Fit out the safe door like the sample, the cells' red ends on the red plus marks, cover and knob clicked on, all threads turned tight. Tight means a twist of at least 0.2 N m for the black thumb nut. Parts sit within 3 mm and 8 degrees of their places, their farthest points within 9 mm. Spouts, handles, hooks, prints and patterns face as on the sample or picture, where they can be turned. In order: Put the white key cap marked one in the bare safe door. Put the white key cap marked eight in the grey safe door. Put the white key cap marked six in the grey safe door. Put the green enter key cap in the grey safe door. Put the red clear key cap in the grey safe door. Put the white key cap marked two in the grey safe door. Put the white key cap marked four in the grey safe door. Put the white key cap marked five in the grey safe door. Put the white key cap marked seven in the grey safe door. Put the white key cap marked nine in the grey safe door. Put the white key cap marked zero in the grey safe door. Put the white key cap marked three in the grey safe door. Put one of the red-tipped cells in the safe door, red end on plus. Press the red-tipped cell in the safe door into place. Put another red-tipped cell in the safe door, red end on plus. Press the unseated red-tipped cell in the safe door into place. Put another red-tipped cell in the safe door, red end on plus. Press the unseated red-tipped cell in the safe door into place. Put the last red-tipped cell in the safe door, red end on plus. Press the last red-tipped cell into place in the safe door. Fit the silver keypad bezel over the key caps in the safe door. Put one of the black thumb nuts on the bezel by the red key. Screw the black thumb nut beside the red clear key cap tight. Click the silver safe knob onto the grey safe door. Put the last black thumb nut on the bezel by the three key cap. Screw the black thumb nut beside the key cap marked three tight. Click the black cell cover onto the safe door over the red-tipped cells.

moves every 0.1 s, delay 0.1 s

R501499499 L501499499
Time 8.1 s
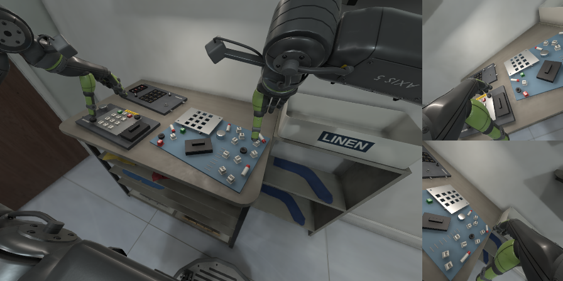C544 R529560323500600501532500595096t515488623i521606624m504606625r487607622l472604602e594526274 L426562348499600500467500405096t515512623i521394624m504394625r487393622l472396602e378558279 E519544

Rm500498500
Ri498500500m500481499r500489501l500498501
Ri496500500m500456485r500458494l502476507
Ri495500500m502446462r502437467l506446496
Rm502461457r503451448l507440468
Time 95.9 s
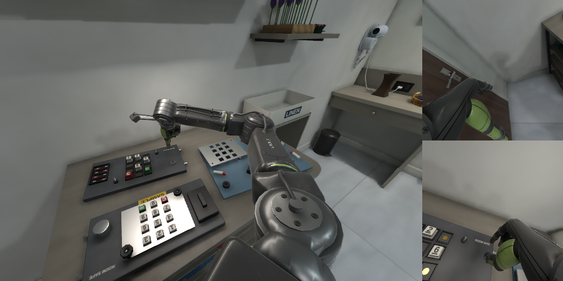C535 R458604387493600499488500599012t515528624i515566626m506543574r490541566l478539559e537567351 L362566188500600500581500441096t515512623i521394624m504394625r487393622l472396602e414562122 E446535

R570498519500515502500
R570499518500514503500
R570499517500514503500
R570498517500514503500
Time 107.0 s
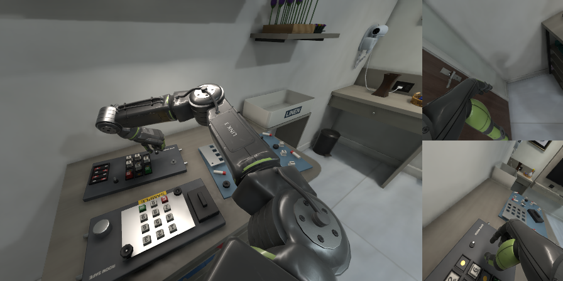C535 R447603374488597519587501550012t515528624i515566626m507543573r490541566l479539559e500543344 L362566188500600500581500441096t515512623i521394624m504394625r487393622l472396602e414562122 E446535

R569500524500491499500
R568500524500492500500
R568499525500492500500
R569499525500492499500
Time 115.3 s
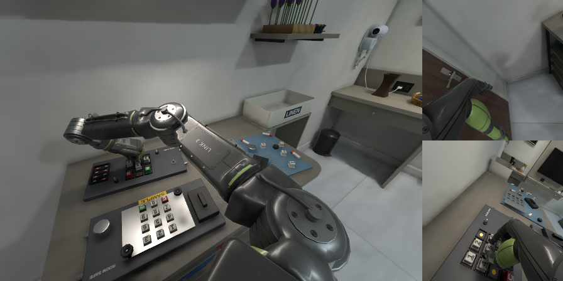C535 R424610366492598520592500538006t515532624i516560625m507545563r490542556l478541551e478552332 L362566188500600500581500441096t515512623i521394624m504394625r487393622l472396602e414562122 E446535

R502502500499500500500
R502504500
R502505500
R501504500
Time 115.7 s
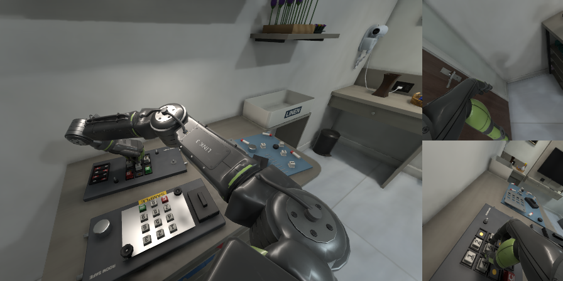C535 R425611366492598519592500538006t515532624i516560625m507545563r490542556l478541551e478552332 L362566188500600500581500441096t515512623i521394624m504394625r487393622l472396602e414562122 E446535

R501501500
hold
hold
Rt500509498i501492498r500501500
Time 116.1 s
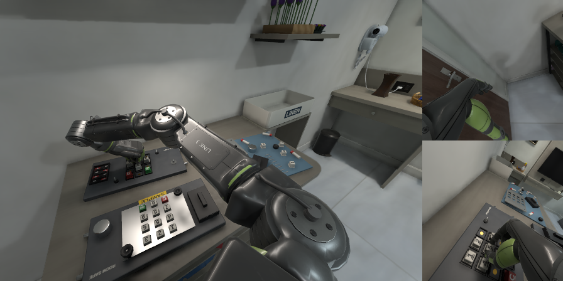C535 R425612366492598519592500538006t515532624i516560625m507545563r490542556l478541551e478553332 L362566188500600500581500441096t515512623i521394624m504394625r487393622l472396602e414562122 E446535

Rt500503499i500497499
Rt500499500i500501500r500499500
Rt500497500i500503500r500499500
Rt500496500i499504500
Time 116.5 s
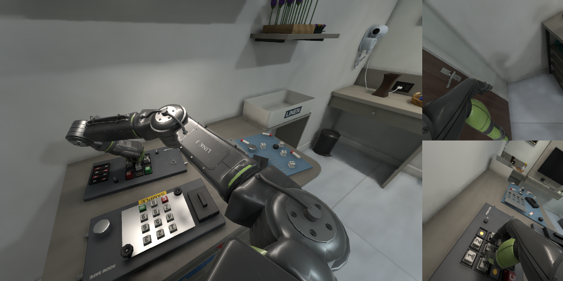C535 R425612366492598519592500538008t515530624i515561626m507545563r490542556l478541551e478553332 L362566188500600500581500441096t515512623i521394624m504394625r487393622l472396602e414562122 E446535

hold
Rt500497500
Rt500497500i500502500
Rt500496500i500502500
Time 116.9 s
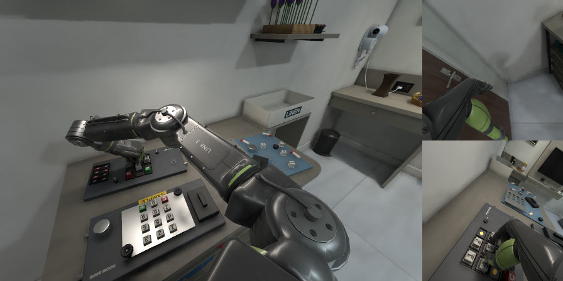C535 R425612366492598519592500538010t515529624i515563625m507545563r490542556l478541551e478553332 L362566188500600500581500441096t515512623i521394624m504394625r487393622l472396602e414562122 E446535

R501499500i500503500
R501498501t500496501
R501497501t500496501
R501495500i499502500
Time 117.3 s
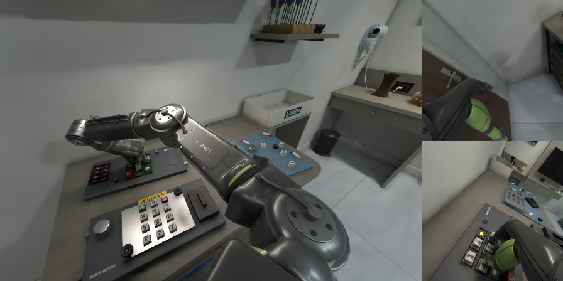C535 R425611366492598519592500538014t515526624i515565625m507545563r490542556l478541551e478553332 L362566188500600500581500441096t515512623i521394624m504394625r487393622l472396602e414562122 E446535

R502488500t500502500
R504482501m500499505r500500503l500499502
R510481502500498500500t500503500m500498507r500499504l500498505
R519485504500496500500i500499500m499500505r500499507l500499504
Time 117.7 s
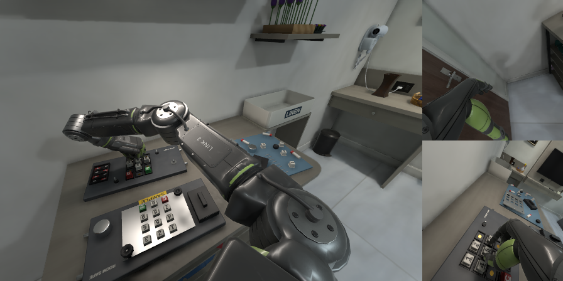C535 R425606367492598519592500539013t516527625i515566625m507544566r490541558l478540553e479550333 L362566188500600500581500441096t515512623i521394624m504394625r487393622l472396602e415562122 E446535

R534491508499494500500m499500502
R550497512498492499500m500500502r500500504l501500502e552487528
R563499515498490499500m500500502e566489529
R570499515497488499500m500500502r500500502l500500502e574493525
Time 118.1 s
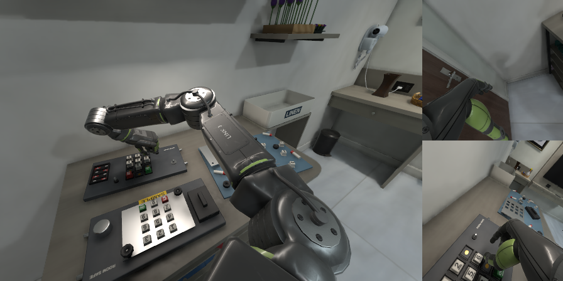C535 R442603370491598517588500548012t516528625i515566625m506543570r490541564l478540557e495545342 L363566188500600500581500441096t515512623i521394624m504394625r487393622l472396602e415562122 E446535

R573499515497487498500m500500502l500500502e578498518
R573500515497487498500m500500502e580504510
R573499515497487498500m500500502e581509502
R574499516498487498500m500500502
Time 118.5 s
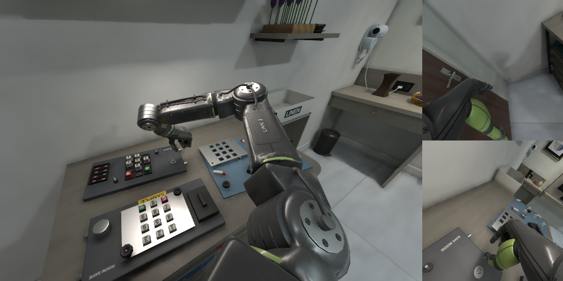C535 R472603377489599512577501564012t516528625i515566625m507543572r490540566l478539559e528544350 L362566188500600500581500441096t515512623i521394624m504394625r487393622l472396602e414562122 E446535

R574500516498488497500m500501502
R573500516498488497500
R573500516498487498500
R573500516498487498500
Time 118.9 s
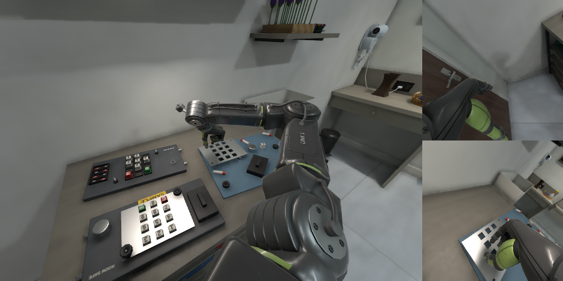C535 R503603384491599507563501577012t516528625i515566625m507543574r490540566l478539559e562554344 L362565188500600500581500441096t515512623i521394624m504394625r487393622l472396602e414562122 E446535

R573500516499488497500
R572500516499487497500e542542456
R572500516499487497500e532539457
R572500516499487497500
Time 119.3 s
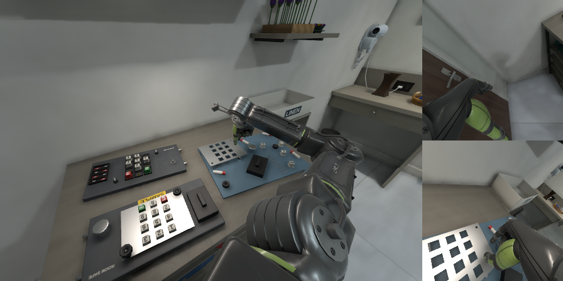C535 R535603391492600503547501588012t516528625i515566625m507544574r490540566l478539559e585573326 L362565188500600500581500441096t515512623i521394624m504394625r487393622l472396602e414562122 E446535

R572500516499487496500
R572500516500487496500
R569499515500487497500e510509479
R564500514500488497500e505507487
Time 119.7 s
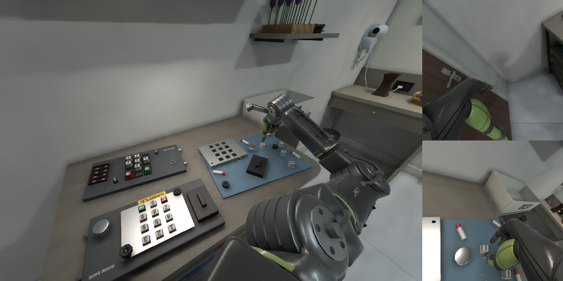C535 R566603397496600501530500595012t516528625i515566625m507544574r490540566l478539559e594582312 L362565188500600500581500441096t515512623i521394624m504394625r487393622l472396602e413562122 E446535

R552503512500490498500e503503493
R539506509500493498500e502501496
R523510506500496498500
R510513503
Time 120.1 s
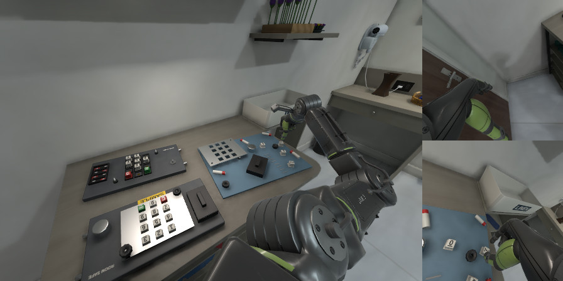C535 R587605402498600500518500598012t516528625i515566625m507544574r490540566l478539559e595584308 L362565188500600500581500441096t515512623i521394624m504394625r487393622l472396602e413562122 E446535

R502511501500499499500
R499507500
hold
hold
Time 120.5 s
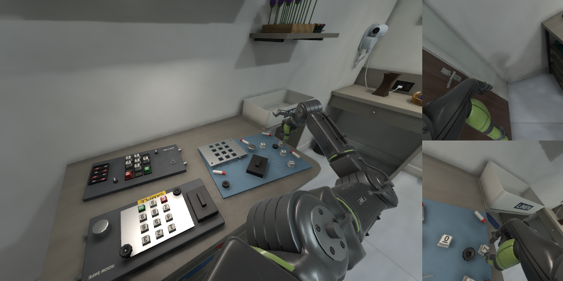C535 R589609402499600500516500599012t516528625i515566625m507544574r490540566l478539559e596585307 L362565188500600500581500441096t515512623i521394624m504394625r487393622l472396602e413562122 E446535

R499499500
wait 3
R498499500
R497499500
R497499500
hold
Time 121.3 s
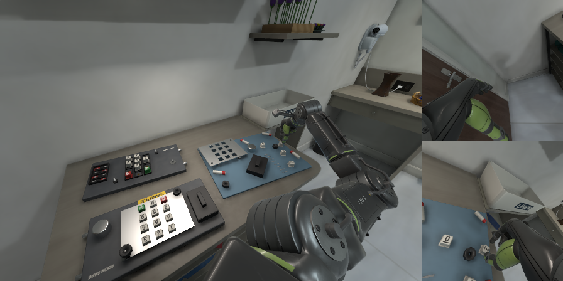C535 R588609402499600500516500599012t516528625i515566625m507544574r490540566l478539559e596585307 L362565188500600500581500441096t515512623i521394624m504394625r487393622l472396602e413562122 E446535

hold
R499503500t499499500i500501500
R498507499
R499510499
R499510500
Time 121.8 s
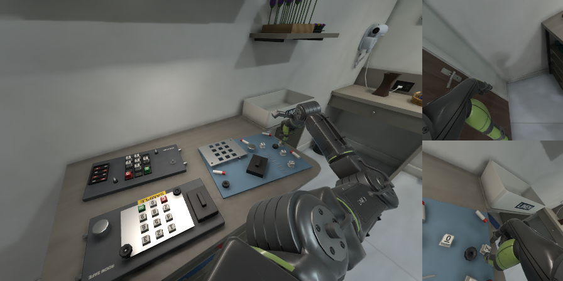C535 R588611402499600500516500599013t515527625i515566625m507544574r490540566l478539559e596585306 L362565188500600500581500441096t515512623i521394624m504394625r487393622l472396602e413562122 E446535

hold
R499501500
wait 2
Rt500506500i500496500
hold
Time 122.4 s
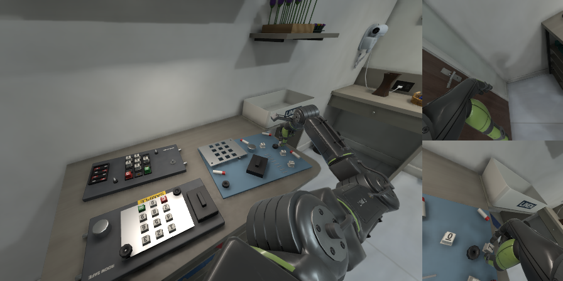C535 R588614402499600500516500599013t515527625i515566625m507544575r490540566l478539559e596586306 L362565188500600500581500441096t515512623i521394624m504394625r487393622l472396602e413562122 E446535

Rt500506500i500495500
Rt500506500i500495500
Rt500503499i500498499
Rt501506498i501494498m500500498r500500499l501500499
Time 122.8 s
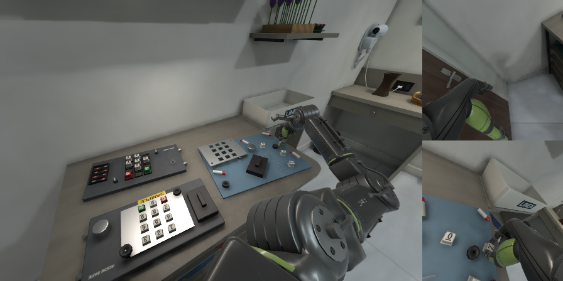C535 R588614402499600500516500599006t515533625i515563626m507544575r490540566l478539559e596586306 L362565188500600500581500441096t515512623i521394624m504394625r487393622l472396602e413562122 E446535

Rt501511496i502490496m500500497r500500497l501500497
Rt501512496i502489497m500500497
R499498500m500500497r500500497l500500498
R499494500m500500497r500500497l500500498
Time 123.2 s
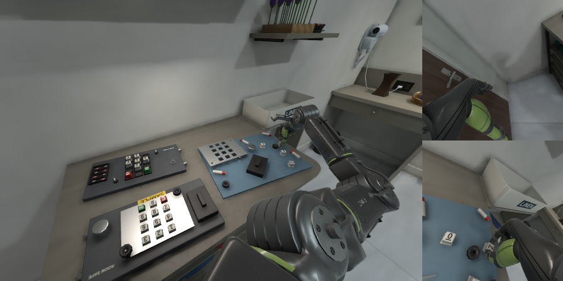C535 R588614402499600500516500599004t515534624i516562625m507544572r490540563l479539556e596586305 L362565188500600500581500441096t515512623i521394624m504394625r487393622l472396602e413562122 E446535

R497487500i501488497m500500497l501501498
R495480499500499500500m500500497r500500497l501501498
R487475497500496500500e499497504
R474474494500491500500m500500497r500501497l500500498
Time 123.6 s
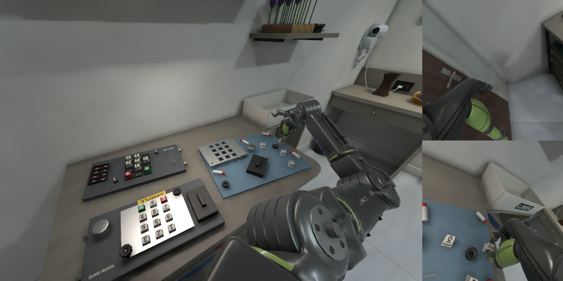C535 R587608401499600500515500599004t515534624i515562626m507544568r490540560l479540554e596585306 L362565188500600500581500441096t515512623i521394624m504394625r487393622l472396602e413562122 E446535

R458479490500485500500
R445488485500480500500i502489496m500500497r500501498l500501498
R435495482500477500500e497502503
R430498481499475500500m500501498r499501498l500501499e495502507
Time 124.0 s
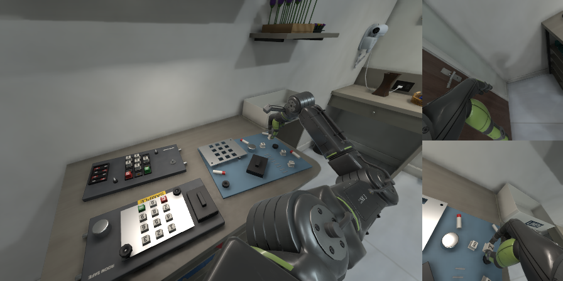C535 R568601396499600501491499600004t515534624i515562625m507544564r490541557l479541552e596584308 L362565188500600500581500441096t515512623i521394624m504394625r487393622l472396602e413562122 E446535

R427499481499474500500e494498512
R426500481500474500500e493495515
R427500481500474501500e491492519
R427500481499474501500e489487523
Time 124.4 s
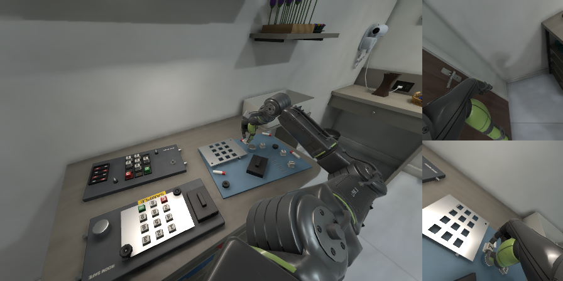C535 R537601388500600501455500589005t515534624i516562625m507545563r490542556l478542551e593583312 L362565188500600500581500441096t515512623i521394624m504394625r487393622l472396602e413562122 E446535

R427501480499474501500e485483527
R426500481500474501500e481479530
R427500481500474501500e476475533
R427499481500474501500e472470534
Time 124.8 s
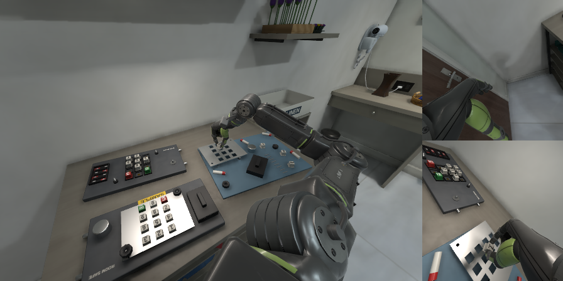C535 R506601380500600500424500565005t515534624i516562625m507545563r490542556l478542551e587576324 L362566188500600500581500441096t515512623i521394624m504394625r487393622l472396602e414562122 E446535

R427500481499474501500
R427500481500474500500
R428500481500474500500
R428500481500474501500
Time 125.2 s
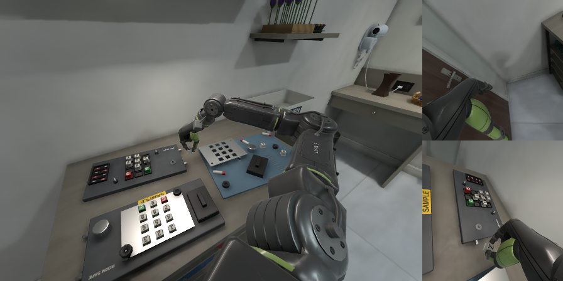C535 R476601371501600500405501532005t515534624i516562625m507545563r490542556l478542551e572561339 L362565188500600499581500441096t515512623i521394624m504394625r487393622l472396602e414562122 E446535

R427499481500474502500
R427499481500474501500e430474517
R428499482500475501500e426481511
R431499483501476501500
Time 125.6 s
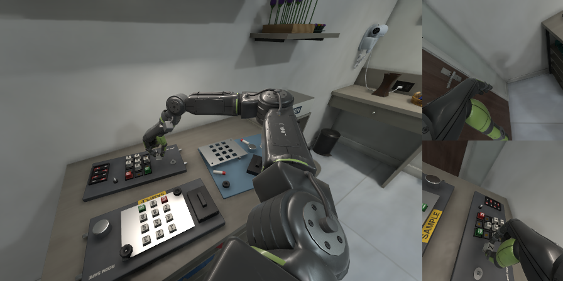C535 R445601362502600500400502493005t515534624i516562625m507545563r490542556l478542551e545548349 L362565188500600499581500441096t515512623i521394624m504394625r487393622l472396602e414562122 E446535

R439502485500479501500
R452507487500483501500
R469513492500489502500
R484517496500494502500t502511497r500501500
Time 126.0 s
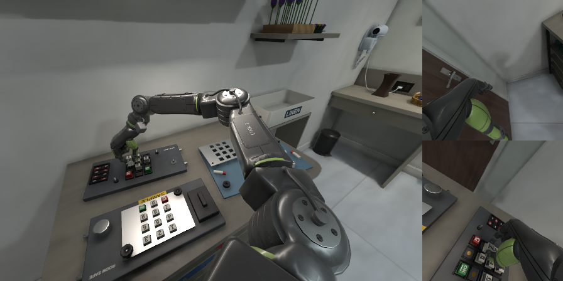C535 R422603356501600500406501465005t515534624i516562625m507545563r490542556l478542551e517547350 L362566188500600499581500441096t515512623i521394624m504394625r487393622l472396602e415562122 E446535

R495515499
R499510500
R501505500
hold
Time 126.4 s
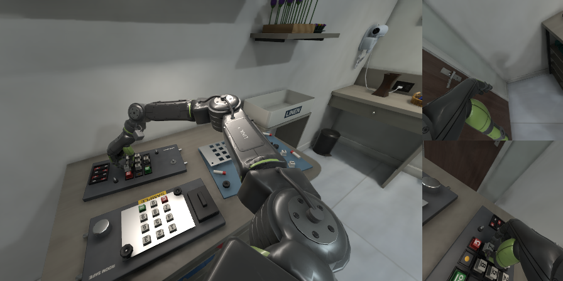C535 R418609355500600500408500462005t515534624i516562625m507545563r490543556l478542551e512552349 L362565188500600500581500441096t515512623i521394624m504394625r487393622l472396602e414562122 E446535

hold
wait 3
R503499500
hold
hold
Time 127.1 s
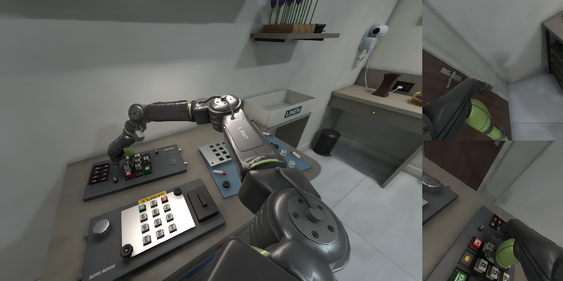C535 R419609355500600500408500462005t515534624i516562625m507545563r490543556l478542551e512552349 L362566188500600500581500441096t515512623i521394624m504394625r487393622l472396602e414562122 E446535

hold
R502500501
R503501501
R503503501
R502505500e499499500
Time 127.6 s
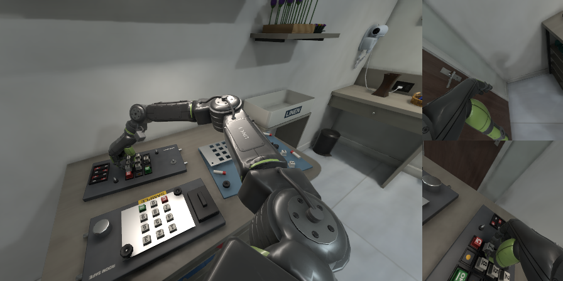C535 R419610356500600500407500462005t515534624i516562625m507545563r490543556l478542551e513552349 L362566188500600500581500441096t515512623i521394624m504394625r487393622l472396602e414562122 E446535

R501504500
hold
hold
hold
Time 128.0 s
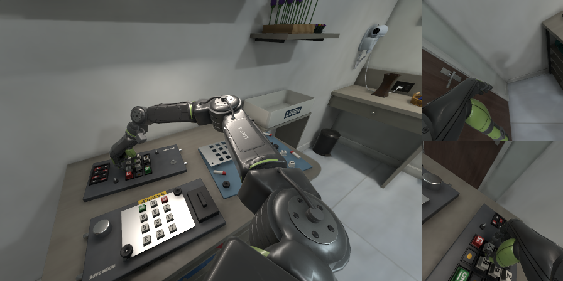C535 R419612356500600500407500462005t515533624i516561625m507545563r490543556l478542551e513552349 L362566188500600500581500441096t515512623i521394624m504394625r487393622l472396602e414562122 E446535

Rt501506499i501495499
Rt500499500i500499500
Rt500498500i500502500
Rt500497500i500503500
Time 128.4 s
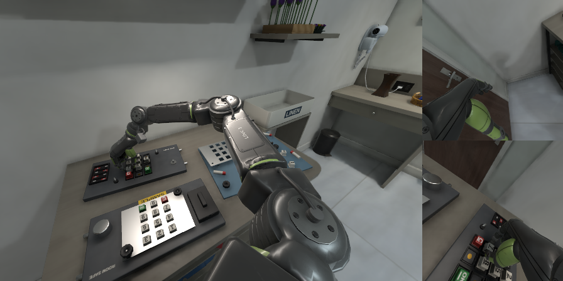C535 R419611356500600500407500462007t515532625i516562625m507545563r490543556l478542551e513552349 L362566188500600500581500441096t515512623i521394624m504394625r487393622l472396602e414562122 E446535

hold
Rt500498500
Ri500499500
Rt500497500i500499500
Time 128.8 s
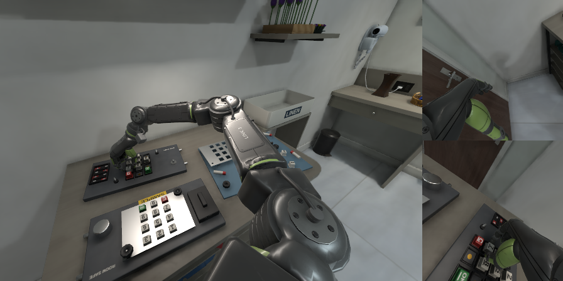C535 R419612356500600500407500462009t515531624i516565625m507545563r490543556l478542551e513552349 L362566188500600500581500441096t515512623i521394624m504394625r487393622l472396602e414562122 E446535

R501498501
R501495501
R502490500t500497500
R502484500m500500502r500499501l500499501
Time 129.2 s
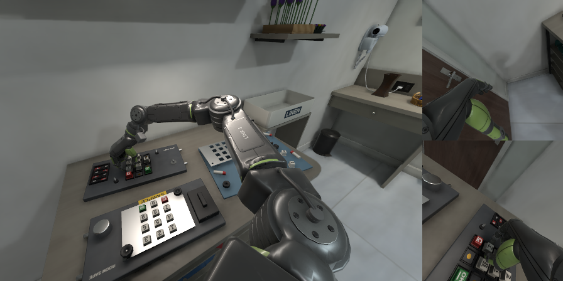C535 R419611356500600500407500462011t515529624i516564625m507545563r490543556l478542551e513552349 L362566188500600500581500441096t515512623i521394624m504394625r487393622l472396602e414562122 E446535

R505481501i499501500m500499505r500499504
R512484503500501500500m500499507l500498505
R526489507500502500500m499500504r500499507l500499504
R542494511500503500500m499501504l501498503
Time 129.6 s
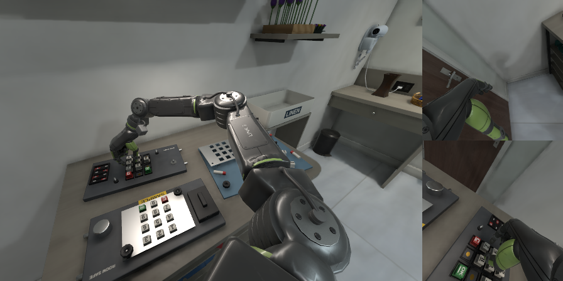C535 R423604357500600500407500463012t515528624i515565625m507544569r490542560l478540554e516550350 L362566188500600500581500441096t515512623i521394624m504394625r487393622l472396602e414562122 E446535

R556498514500505500500m500500502r500499504l501499503e553500503
R565499516500506500500m500500502r500500502e561503499
R570499516499506500500m500500502e564508494
R572499516499506500500r500500501l500500502e565512488
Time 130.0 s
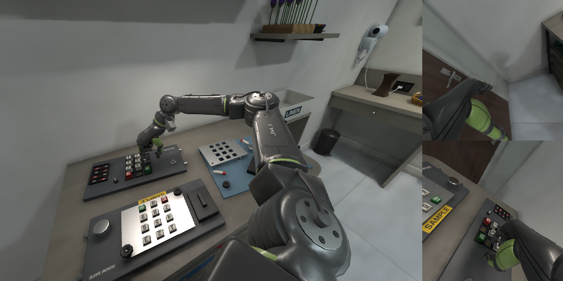C535 R447603363500600500405500470012t515528624i515565626m506544571r490540565l479539558e537550350 L362566188500600500581500441096t515512623i521394624m504394625r487393622l472396602e414562122 E446535

R573499515500505500500m500500502
R573499515500505499500
R573499515499506499500m500499501
R572499515499506499500
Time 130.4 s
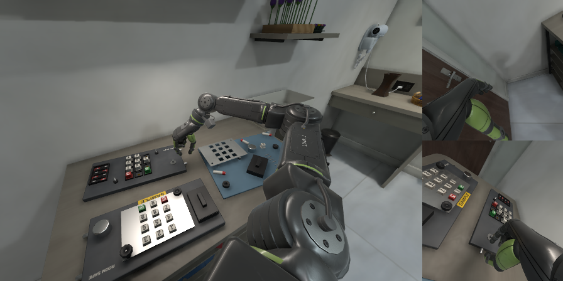C535 R478603369499600500402499478012t515528624i515565626m506544574r490540566l478538559e564557343 L362566188500600500581500441096t515512623i521394624m504394625r487393622l472396602e414562122 E446535

R573499514500506499500
R573499514500506499500e536524469
R573499513500506499500e529523471
R573499513500506499500e524520472
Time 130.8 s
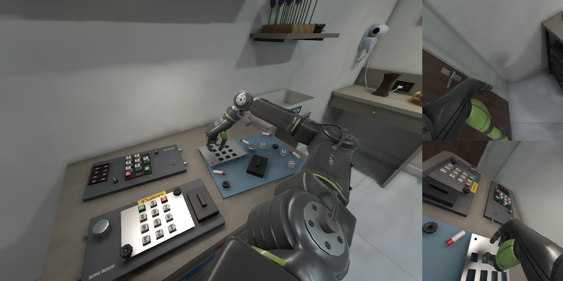C535 R509603375499600500401499488012t515528624i515565625m506543574r490540566l478538559e582567330 L362565188500600500581500441096t515512623i521394624m504394625r487393622l472396602e414562122 E446535

R574499512500506499500e519516475
R574499512500505499500
R574499511500505499500
R574498511500506499500
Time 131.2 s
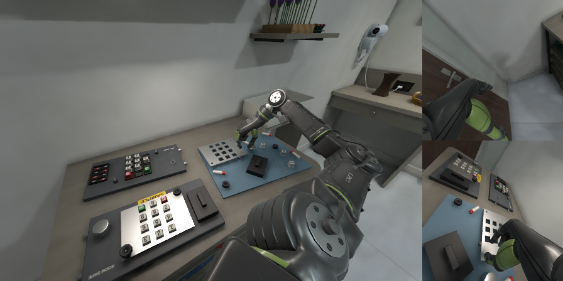C535 R541603380499600500400499496012t515528624i515565625m506543574r490540566l478538559e591575319 L362565188500600500581500441096t515512623i521394624m504394625r487393622l472396602e413562122 E446535

R573498510500506499500
R571498509499506499500
R562500507499505499500e499495503
R548503506500504499500
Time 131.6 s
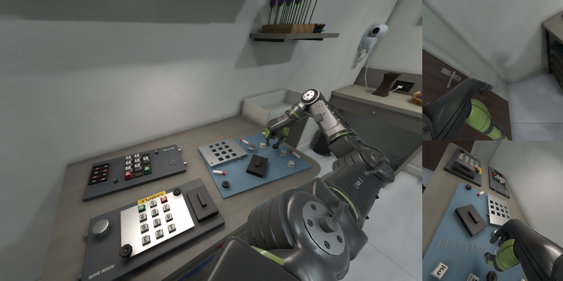C535 R572603383499600500400499506012t515528624i515565625m506543574r490540566l478538559e594574315 L362565188500600500581500441096t515512623i521394624m504394625r487393622l472396602e413562122 E446535

R532507505
R517512503
R506513502500500499500
R501508501
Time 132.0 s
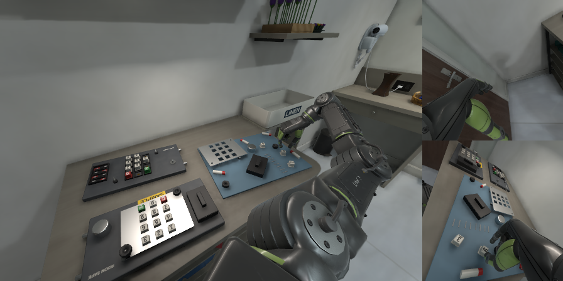C535 R584608385499600500400499508012t515528624i515565625m506543574r490540566l478538559e593573316 L362565188500600500581500441096t515512623i521394624m504394625r487393622l472396602e413562122 E446535

R499503500
hold
hold
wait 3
R497499500
